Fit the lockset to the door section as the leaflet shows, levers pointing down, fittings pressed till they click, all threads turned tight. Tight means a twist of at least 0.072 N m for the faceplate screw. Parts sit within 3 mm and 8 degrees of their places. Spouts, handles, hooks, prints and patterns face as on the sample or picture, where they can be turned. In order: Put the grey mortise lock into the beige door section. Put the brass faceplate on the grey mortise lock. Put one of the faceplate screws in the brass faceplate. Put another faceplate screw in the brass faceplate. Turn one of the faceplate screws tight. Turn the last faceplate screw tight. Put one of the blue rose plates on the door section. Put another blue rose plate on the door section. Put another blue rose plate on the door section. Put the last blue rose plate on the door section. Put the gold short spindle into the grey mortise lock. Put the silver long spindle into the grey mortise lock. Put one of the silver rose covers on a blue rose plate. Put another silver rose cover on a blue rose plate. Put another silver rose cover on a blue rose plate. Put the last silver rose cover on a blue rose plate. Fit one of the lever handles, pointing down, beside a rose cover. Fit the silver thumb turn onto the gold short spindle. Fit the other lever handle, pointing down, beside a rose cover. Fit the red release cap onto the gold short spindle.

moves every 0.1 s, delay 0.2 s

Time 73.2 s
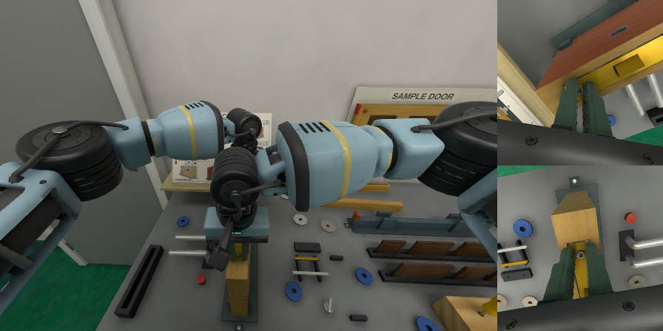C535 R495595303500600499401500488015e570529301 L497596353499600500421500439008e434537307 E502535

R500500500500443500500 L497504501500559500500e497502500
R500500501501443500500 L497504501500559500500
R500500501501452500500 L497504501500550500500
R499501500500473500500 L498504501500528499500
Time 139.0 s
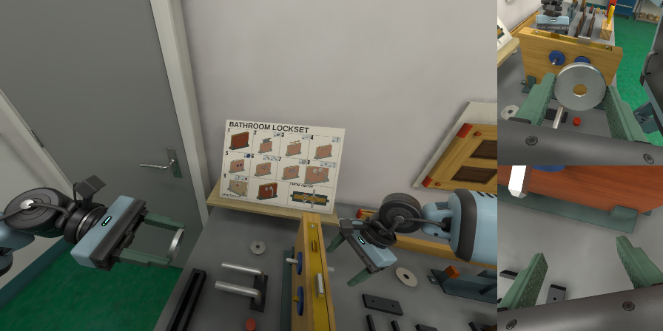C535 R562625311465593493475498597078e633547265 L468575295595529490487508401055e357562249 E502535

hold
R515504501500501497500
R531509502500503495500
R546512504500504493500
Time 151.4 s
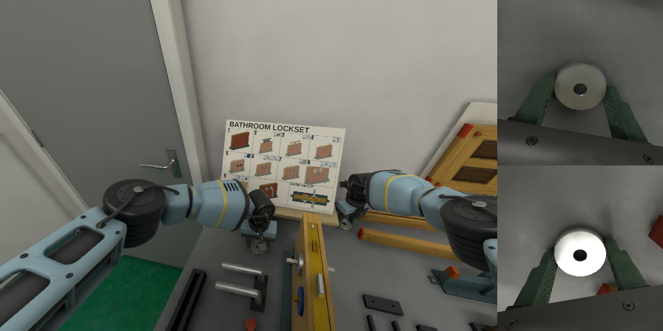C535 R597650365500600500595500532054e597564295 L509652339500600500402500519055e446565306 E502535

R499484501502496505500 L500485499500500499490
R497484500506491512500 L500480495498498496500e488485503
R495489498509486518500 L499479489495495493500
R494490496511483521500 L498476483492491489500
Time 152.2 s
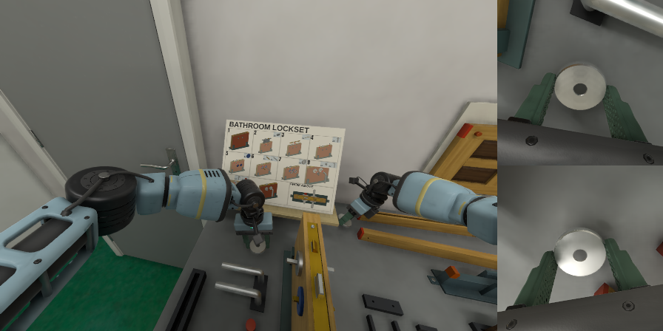C535 R594642363467594513579520558054e613562285 L508638332516598491402517507055e432558307 E502535

R496477486515489518500 L497475491489493489500
R497480488512492514500 L498480495492495492500
R497485491508496510500 L498486497494497494500
R498492496504498505500 L499493499497498497500
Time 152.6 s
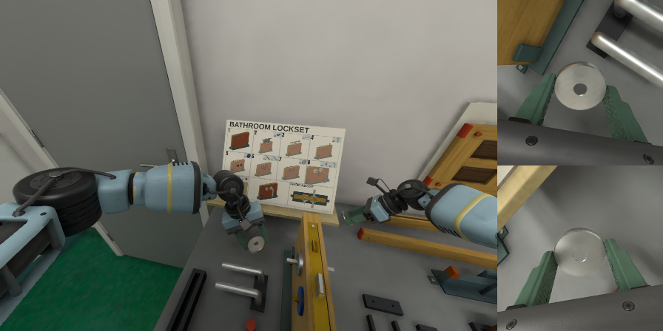C535 R592632358439575524559523577054e626565272 L506625326537590478407535488055e417557305 E502535

R500498499 L500498500
L500500500500500500500
hold
L500500500 B499500499
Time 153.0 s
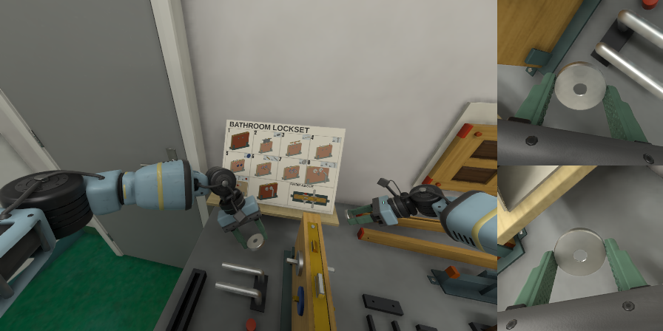C535 R591628356431567527554522581054e629566268 L506621325543587475410539483055e414558304 E502535

B492503495
B480509488
B466515479
B455520472
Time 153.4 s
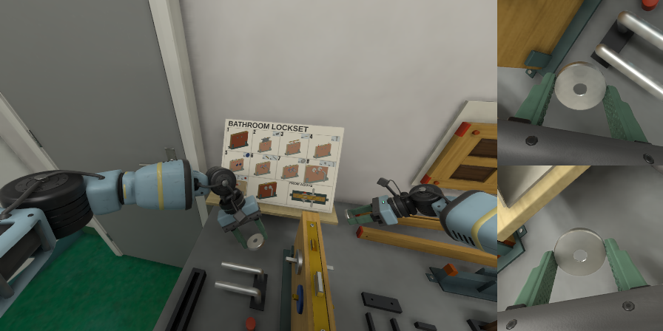C535 R591629355431567527554523581054e628566268 L505621324542587475410539483055e413557304 E502535

B449522468
B448523468
B452521470
B461518475
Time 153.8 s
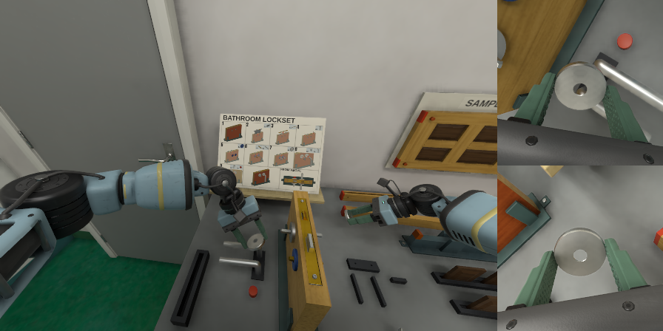C535 R591628356431567527554522581054e629566269 L506621325542587475410539483055e414558305 E502535

B471513482
B485507490
hold
hold
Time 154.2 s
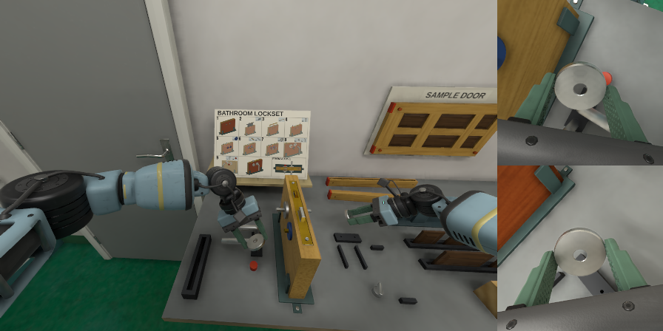C535 R591628356431567528554522581054e629566271 L506621325543587475410539483055e414558306 E502535

hold
hold
hold
hold
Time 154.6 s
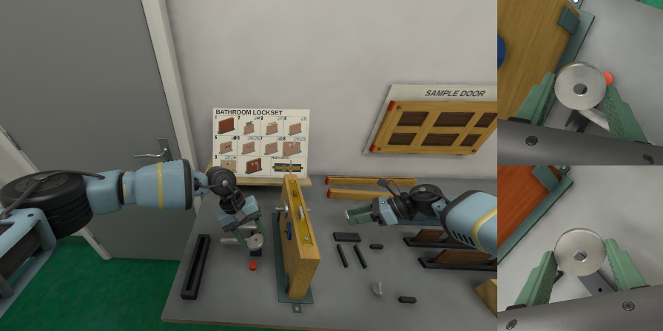C535 R591628355431567527554523581054e628566268 L505621324542587475410539483055e414558304 E502535

hold
hold
hold
R499499499 L500499499499499499500
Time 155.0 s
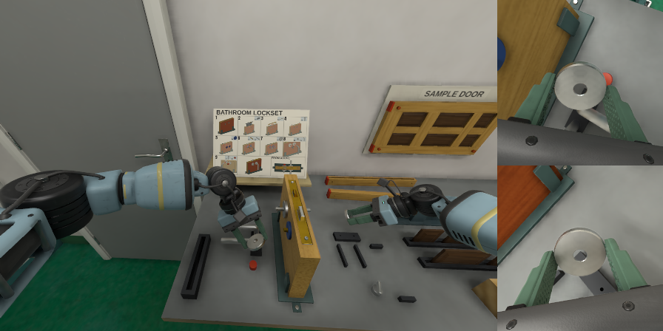C535 R591628356431567527554522581054e629566268 L506621325542587475410539483055e414558304 E502535

R492497495502498503500 L503499500494495495500
R485494490505495507500 L506498500488490491500
R477492484509492512500 L507497500483485487500
R471489480511490514500 L508495500479482484500
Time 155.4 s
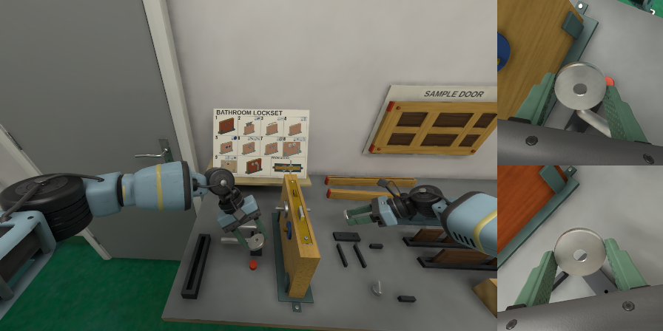C535 R588627354427563527550522584054e630567266 L507620325550581471414543472055e412561303 E502535

R468487478512489516500 L508495501477480482500
R467486477513488516500 L508495501477480482500
R467487476513488516500 L507495502478480483500
R467486476513489516500 L508494503477480483500
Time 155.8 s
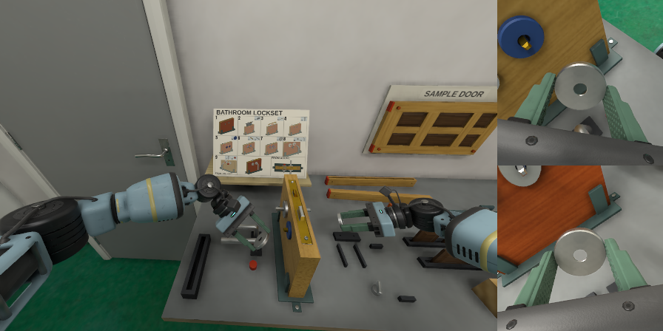C535 R575622345412540523531515594054e632573260 L511618325577555466439546436055e406574298 E502535

R468487476513489516500 L508494503477480482500
R469487476513489515500e495514498 L508496504478480482500
R473489479511490513500e495511500 L509496505479482484500
R478490482508492511500 L509495505481484485500
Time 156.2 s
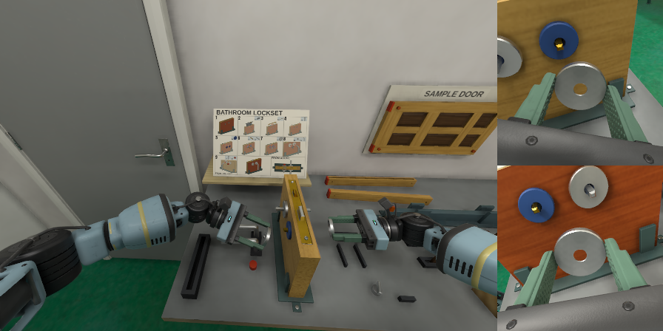C535 R561616334402515513513500599054e631579258 L514616326595522479473530409055e402588290 E502535

R484493486506494509500 L509497504485487488500
R488494490504495506500 L507497503490491491500
R494498495502497503500 L504498501495496496500
L501500501498499499500
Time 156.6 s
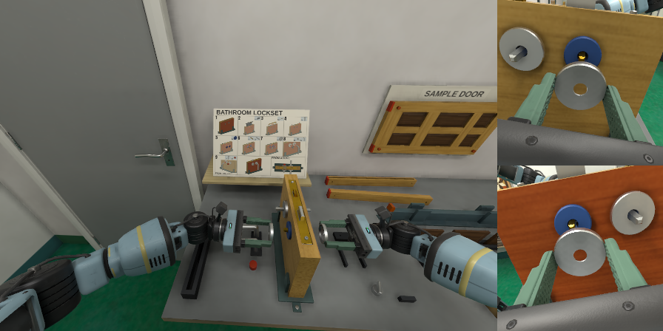C535 R553612328400501504504492600054e629583258 L518614328600501495495511401055e403599283 E502535

hold
R500500500 L500501499500500500500
hold
R498499500 L501499500
